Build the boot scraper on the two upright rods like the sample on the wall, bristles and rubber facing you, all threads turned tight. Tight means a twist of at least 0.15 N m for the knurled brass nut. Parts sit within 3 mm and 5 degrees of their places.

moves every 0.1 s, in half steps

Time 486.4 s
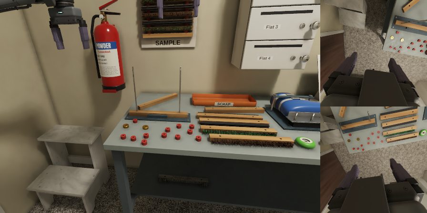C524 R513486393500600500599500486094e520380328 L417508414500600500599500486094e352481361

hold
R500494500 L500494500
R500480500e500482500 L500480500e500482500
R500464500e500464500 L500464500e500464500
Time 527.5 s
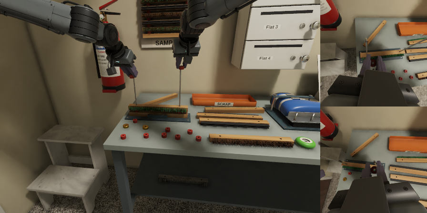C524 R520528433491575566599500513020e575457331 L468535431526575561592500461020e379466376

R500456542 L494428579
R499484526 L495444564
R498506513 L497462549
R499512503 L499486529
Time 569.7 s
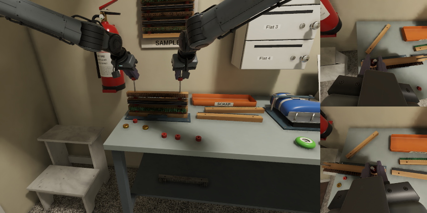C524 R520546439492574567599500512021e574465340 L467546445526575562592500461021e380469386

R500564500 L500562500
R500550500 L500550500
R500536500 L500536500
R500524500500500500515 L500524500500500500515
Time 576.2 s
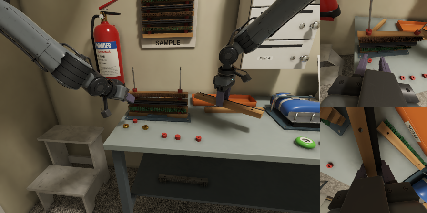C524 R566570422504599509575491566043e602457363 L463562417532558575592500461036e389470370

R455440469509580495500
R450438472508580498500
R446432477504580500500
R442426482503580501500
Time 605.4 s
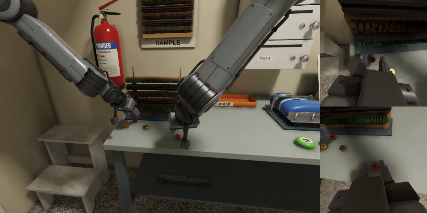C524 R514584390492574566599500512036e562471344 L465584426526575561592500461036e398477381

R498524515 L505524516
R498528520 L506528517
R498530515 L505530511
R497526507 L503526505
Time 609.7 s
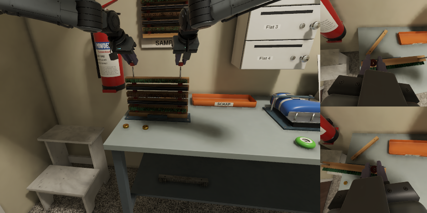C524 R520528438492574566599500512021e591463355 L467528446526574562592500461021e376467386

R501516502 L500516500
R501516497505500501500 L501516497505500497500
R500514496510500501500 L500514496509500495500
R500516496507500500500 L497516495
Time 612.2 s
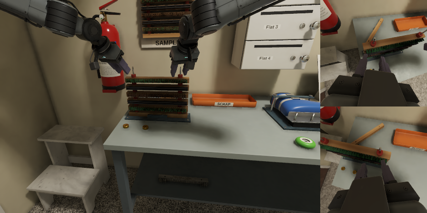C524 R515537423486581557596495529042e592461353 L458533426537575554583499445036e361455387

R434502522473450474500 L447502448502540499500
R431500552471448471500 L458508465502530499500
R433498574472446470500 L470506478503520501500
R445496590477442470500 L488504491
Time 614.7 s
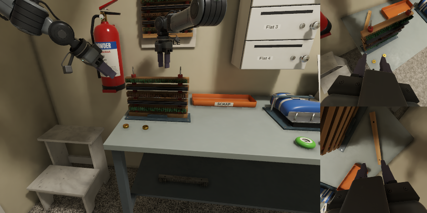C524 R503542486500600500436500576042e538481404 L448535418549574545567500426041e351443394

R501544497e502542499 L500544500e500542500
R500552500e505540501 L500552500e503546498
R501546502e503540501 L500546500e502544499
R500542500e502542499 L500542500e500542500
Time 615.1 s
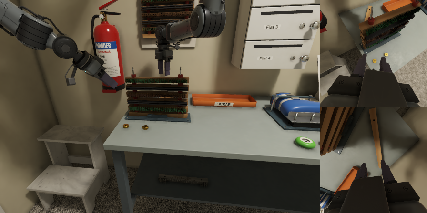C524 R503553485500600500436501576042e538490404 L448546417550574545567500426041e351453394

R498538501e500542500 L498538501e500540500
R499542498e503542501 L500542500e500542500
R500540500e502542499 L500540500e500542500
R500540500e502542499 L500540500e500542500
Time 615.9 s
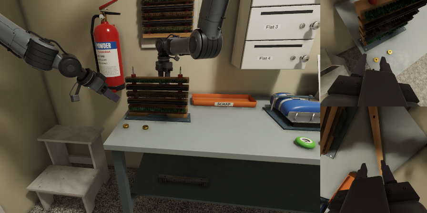C524 R503567485500600500436500576042e537506403 L448560418549575545567500426041e350468394

hold
L500502500
hold
R497504499502502499500
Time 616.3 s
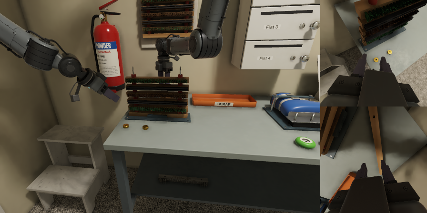C524 R503567485500600500436500576042e537506403 L448560417549574545567500426041e350468394

R485514498503506498500
R471526494505510497500
R455538495506514494500
R451552492506512494500
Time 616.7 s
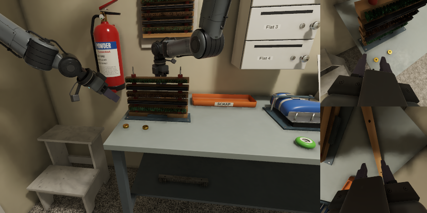C524 R497572485503600503441500581042e539506406 L448560417549574545567500426041e350468394

R460560496503504498500
R476560498499494503500
R492550502494488506500
R502542503493486507500
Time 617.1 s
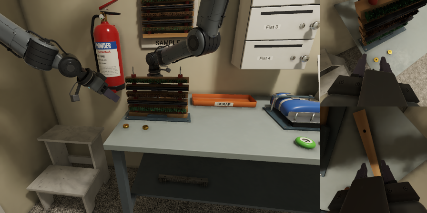C524 R491585484503600502439500580042e537504411 L448560417549574545567500426041e350468394

R504538502496490505500
R504540500499496503500
R502536499
R500528500
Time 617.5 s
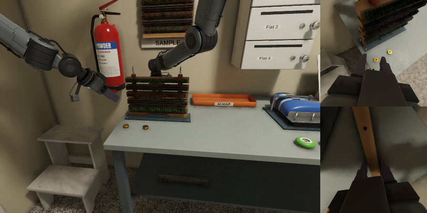C524 R492593484500600500436500577042e536502415 L448560417549574545567500426041e350468394

hold
hold
R500500500
R500502500500500500471
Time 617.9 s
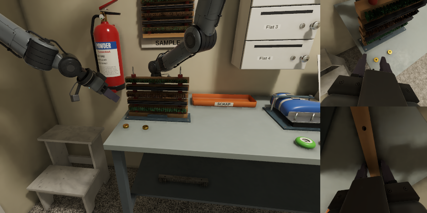C524 R492595484500600501436500577042e536502416 L448560417549574545567500426041e350468394

R500500500
hold
hold
hold
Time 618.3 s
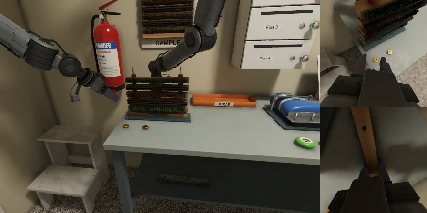C524 R492595484500600501436500577028e536502416 L448560417549574545567500426041e350468394

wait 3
R500498500 L500498500
R500490500e497490499 L500490500e500490500
R501474502e498474501 L500476500e500476500
R498460501e498462501 L500460500e500462500
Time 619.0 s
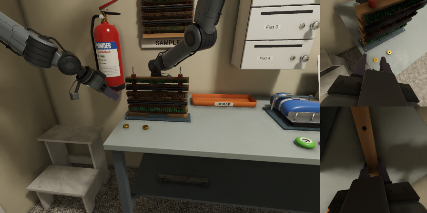C524 R492592484500600500436500577027e535499415 L448557417550574545567500426041e350465394

R501450502e501460497 L500450500e497454499
R500448500e502460496 L500450500e497454499
R500452500e501460497 L500454500e498458501
R500458500e498458501 L500460500e500460500
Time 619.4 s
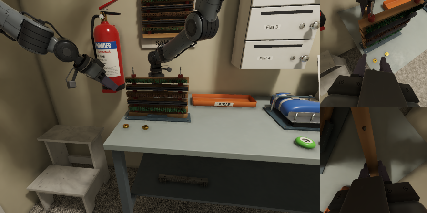C524 R492581485500600501436500577027e536491415 L448546417549574545567500426041e350455394

R500460500e499458503 L500462500e502460499
R500458500e498458501 L500460500e500460500
R500458500e500458500 L500458500e500458500
R499464498e498458504 L500462500e502460499
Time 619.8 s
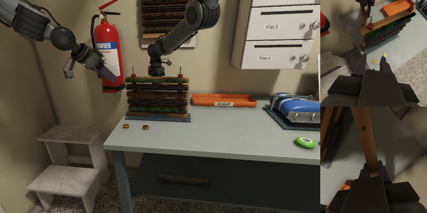C524 R492572485500600500436500577027e536481415 L448537417549574545567500426041e350446394

R500474500e495460508 L500474500e503468498
hold
hold
hold
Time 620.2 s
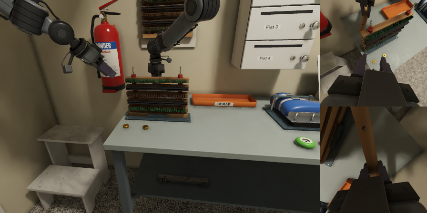C524 R492569485500600500436500577027e535476416 L448534418549574545567500426041e350442394

hold
hold
R499484487502510499500
R497466469504524500500
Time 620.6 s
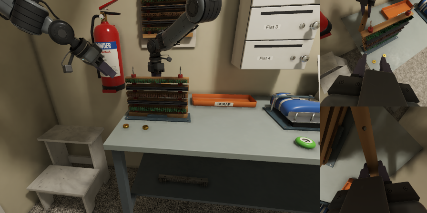C524 R492566483500600502440499580027e536477413 L448534418549574545567500426041e350442394

R495446449506540499500
R495426438506552499500
R490410434504560500500
R491402431501564502500
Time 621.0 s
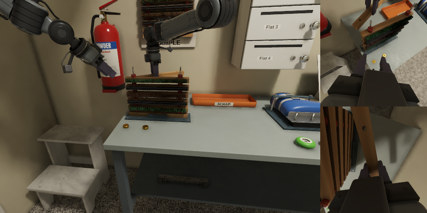C524 R490549469502600505477495597027e542482396 L448534417550574545567500426041e350442394

R493402427497558502500
R496408420495550503500
R499420414495536503500
R501434413497522502500
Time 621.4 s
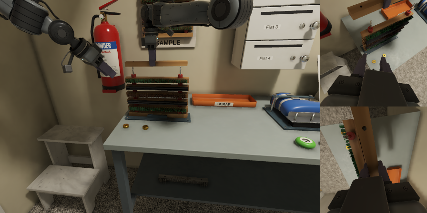C524 R489530451500600502510498599027e548483384 L448534417550574545567500426041e350442394

R503454423496512500500
R502472442e528496481
R501492467e519498489
R502510485e507498493
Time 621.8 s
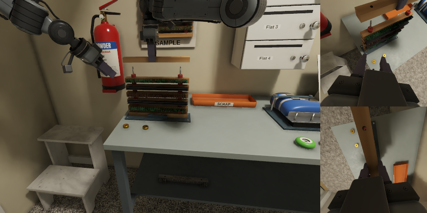C524 R490526440500600501514499599027e555482378 L448534417550574545567500426041e350442394

R501514495e501500495
R500508500
hold
hold
hold
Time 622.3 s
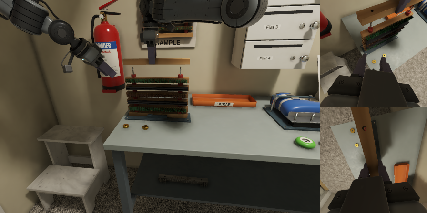C524 R490528440500600500514500599027e555482378 L448534417549574545567500426041e350442394

R500508500
R500516500
R500518500
R501516502498500501500
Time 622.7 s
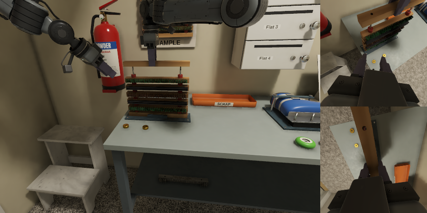C524 R490530440501600500513500599027e555482377 L448534417549574545567500426041e350442394

R502512503496500505500
R502510503493500507500
R501512502
R502514503
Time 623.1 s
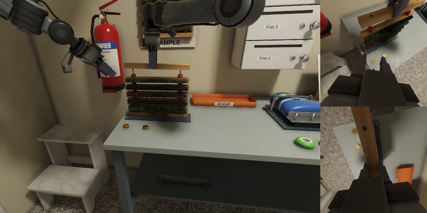C524 R490533440497600496514504599027e550482373 L448534417549575545567500426041e350442394

R502514503500500500500
R502514503
hold
R502504503
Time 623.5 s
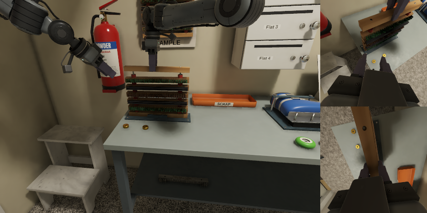C524 R490536440497600496514505599027e550482373 L448534417549575545567500426041e350442394

hold
hold
hold
R501506502505500497500
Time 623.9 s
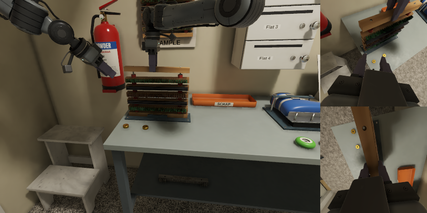C524 R490536440497600496514504599027e550482373 L448534417549575545567500426041e350442394

R501512502509500495500
R500514500507500496500
R500514500502500499515
R500508500500500500500
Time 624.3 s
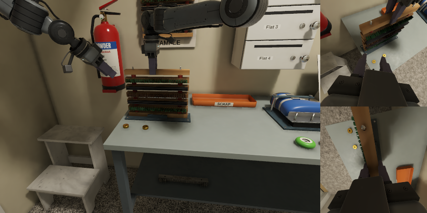C524 R490540440499600500514500599027e554482375 L448534417549574545567500426041e350442394

hold
hold
hold
hold
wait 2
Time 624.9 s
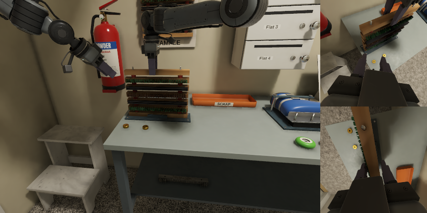C524 R490540440500600500514500599042e554482375 L448534417549574545567500426041e350442394

R500482500 L501522502494498506500
R502462496500502500500 L502548503485496514500
R518458487503506501500 L508576505474494523500
R534462472504512502500 L511600503468492531500
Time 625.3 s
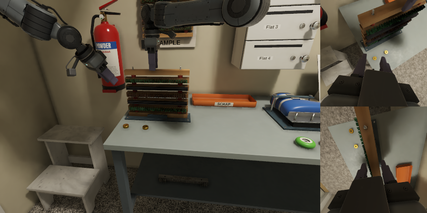C524 R491533439499600501516499599042e556482375 L448544418540583537569499428041e354448394

R554474451505520504500 L520610495465492538500
R571488436508528505500 L522610486462494542500
R579500426510534505500 L524608485462490537500
R580508423511540507500 L523602491463484532500
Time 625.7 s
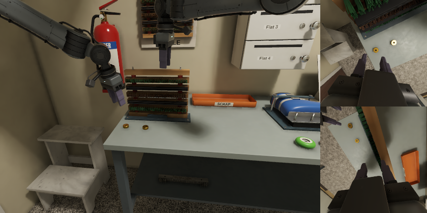C524 R505530426496600508535494593042e576474363 L453569416512598514574501433041e372466394

R576524425511546510500 L515582491472486524500
R574538429512550512500e589422450 L509560492482492513500
R576542437507546512500e565418434 L501540495491496505500
R584540449502540511500e548418429 L499524498
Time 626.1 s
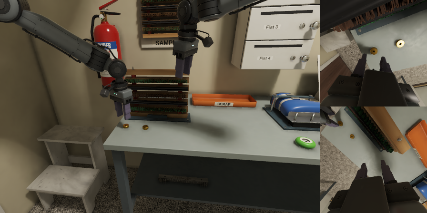C524 R522537410493598517566492574042e596457351 L455583415500600500579500438041e386474392

R587532461498530508500 L501512502
R583524471493522507500 L499508503
R566516481491514505500
R545510489495508503500
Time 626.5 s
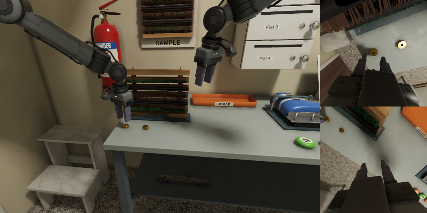C524 R540542404490598515579498562042e604443344 L456585415500600500579500438041e388475392

R522504494497504502500
R508502498 L499500498
hold
hold
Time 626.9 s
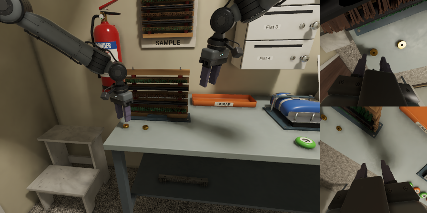C524 R543543403490599513580500560042e606441344 L456585415500600500579500438041e388475392

hold
hold
L501514502
L502530503
L505534504
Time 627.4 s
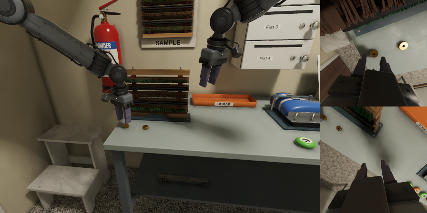C524 R543543403490599513580500560042e606442344 L456588415500600500579500439041e390476393

L504532502
L501528502
L501522502
L503512501
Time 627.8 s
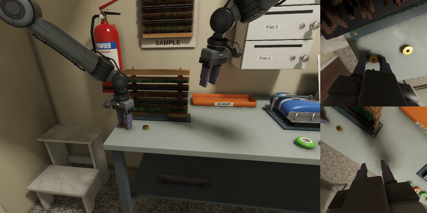C524 R543543403490599513580500560042e606442344 L456595416500600500579500438041e394477394

L502504499
hold
L499500498500500500471
L500500500
hold
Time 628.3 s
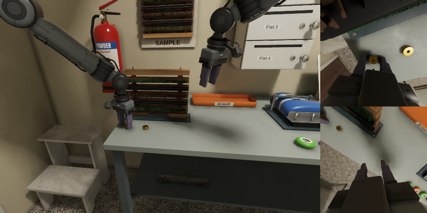C524 R543543403490599513580500560042e606442344 L456595416500600500579500438041e394478394

hold
hold
hold
hold
hold
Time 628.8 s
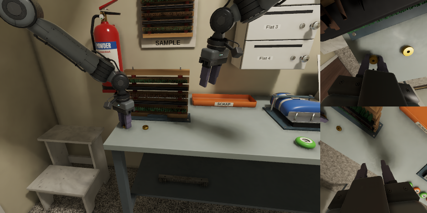C524 R543543403490599513580500560042e606442344 L456595416500600500579500438026e394478394

R482514497499500503500 L500480500
R464528494498500504500 L496458500
R438546491495500503500 L474438504e447478495
R421560494494502501500 L459424509
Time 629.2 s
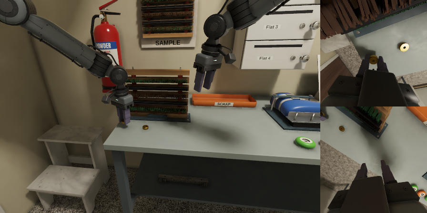C524 R536549401488599511580503560042e599449343 L455587416500600500579500438026e388475393

R408566507495502499500 L442414512
R406568515497502495500 L433410513
R406564529499502491500 L425412515
R405558539497500488500 L423414516
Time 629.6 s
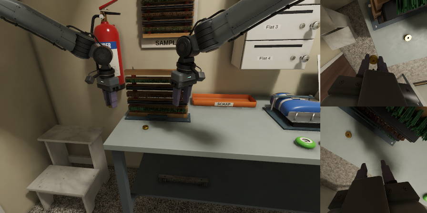C524 R515564405492599509581502559042e581466348 L441568419500600500579500438026e371464388

R400554535495498489500 L431416514
R395550524494498490500 L442424509e454452486
R399544510491498494500 L461448505
R403540505491500496500 L474474504
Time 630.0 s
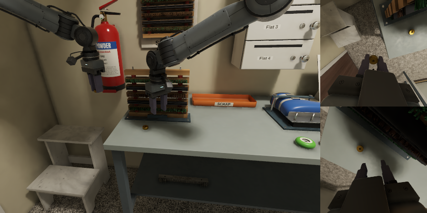C524 R492575411499600504580499560042e559479363 L428552421500600500579500438026e360454385

R426540501493500497500 L488502500
R452536499495498499500 L495522499
R480530498 L500520500
R496522500
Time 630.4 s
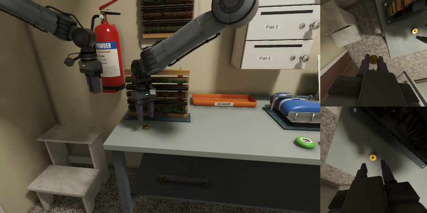C524 R481583411500600500580500560042e545482369 L426554421500600500579500438026e360453385

R500514500
R500508500
hold
R500502500
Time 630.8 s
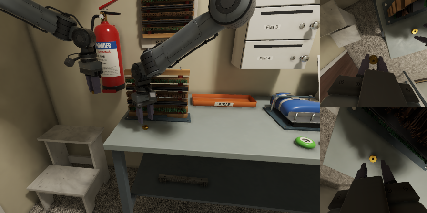C524 R480585411500600500580500560042e544482370 L426554421500600500579500438026e360453385

hold
hold
R498486492500510500500
R490470480498524501500
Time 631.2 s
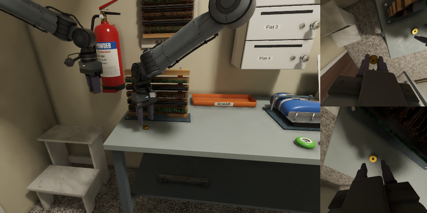C524 R480584411500600500581500558042e544482369 L426554421500600500579500438026e360453385

R483458461497542502500
R476450449495558503500
R470440436495570503500
R467434431495578503500
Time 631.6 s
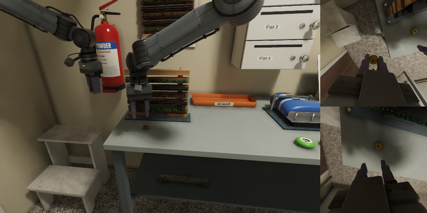C524 R475573400497600497598504520042e543479358 L426554421500600500579500438026e360453385

R466434429494580506500
R466434432495580508500
R469438437497580507500e479464431
R473446444495580508500e478456429
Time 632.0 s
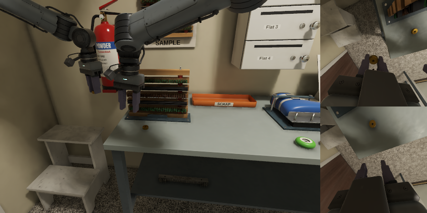C524 R468558385489599497591509459042e539472342 L426554421500600500579500438026e360453385

R478458457495578510500e479448424
R485470467496578512500e482444424
R489482478496576516500e489442432
R495494491496576521500e494444440
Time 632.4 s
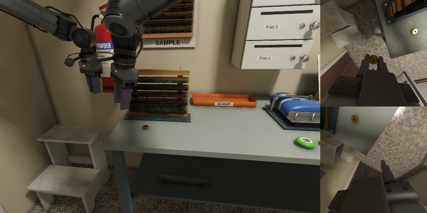C524 R464551377479598503551513415042e535460326 L426554421500600500579500438026e360453385

R504508507497574523500e499450452
R510522517499572526500e500462465
R515534528503570528500e501476478
R521544539505568532500
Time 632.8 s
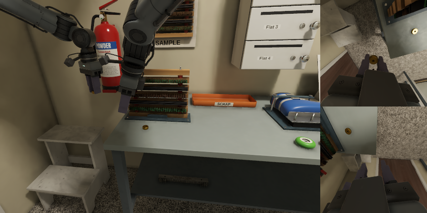C524 R466556381467593518496517402042e534452318 L426554421500600500579500438026e360453385

R524550546508566533500
R527552552509564534500
R525554557511562538500 L500500500
R528556561514558538500
